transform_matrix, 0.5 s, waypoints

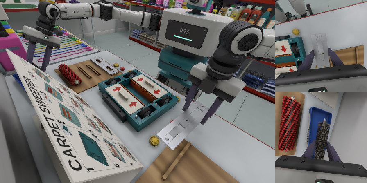R 710 -436 92, 52 1 -85, 85 2 52, 47. L 453 232 99, 0 0 -100, 17 99 0, 61. Base. Camera 821 239 428, -62 -45 -65, -64 77 8
right matrix: -0.025 0.854 0.520 0.710 1.000 0.023 0.011 -0.436 -0.002 0.520 -0.854 0.092; gripper: 0.047
left matrix: -0.985 0.172 0.002 0.453 0.172 0.985 0.004 0.232 -0.002 0.004 -1.000 0.099; gripper: 0.061
base: 0.000 0.000 0.000

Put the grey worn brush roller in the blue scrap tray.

right matrix: -0.023 0.846 0.533 0.712 1.000 0.018 0.015 -0.434 0.004 0.534 -0.846 0.093; gripper: 0.038
left matrix: -0.985 0.172 0.002 0.453 0.172 0.985 0.003 0.232 -0.002 0.003 -1.000 0.099; gripper: 0.051
